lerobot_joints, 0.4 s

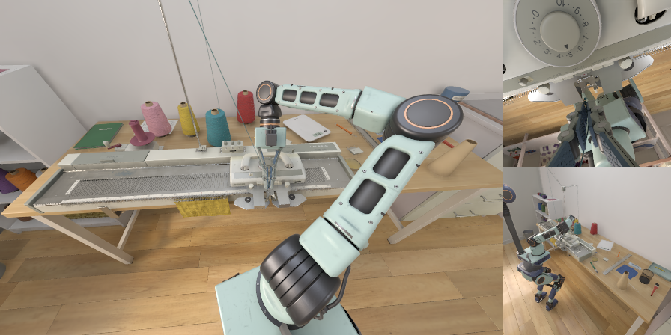R joints 76 60 92 109 -34 103 -126, 304 -78 80, -53 20 -83, -36 -93 0, 4. Torso joints 249. Base. Camera -6 105 526, 64 -25 -72, -36 -93 0
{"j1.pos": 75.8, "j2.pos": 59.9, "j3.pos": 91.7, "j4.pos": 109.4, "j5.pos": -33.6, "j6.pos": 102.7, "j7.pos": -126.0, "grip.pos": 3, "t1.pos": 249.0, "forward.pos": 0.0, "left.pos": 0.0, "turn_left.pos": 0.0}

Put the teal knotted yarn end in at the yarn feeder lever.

{"j1.pos": 75.2, "j2.pos": 58.4, "j3.pos": 88.1, "j4.pos": 110.7, "j5.pos": -35.5, "j6.pos": 100.8, "j7.pos": -131.3, "grip.pos": 0, "t1.pos": 248.9, "forward.pos": 0.0, "left.pos": 0.0, "turn_left.pos": 0.0}
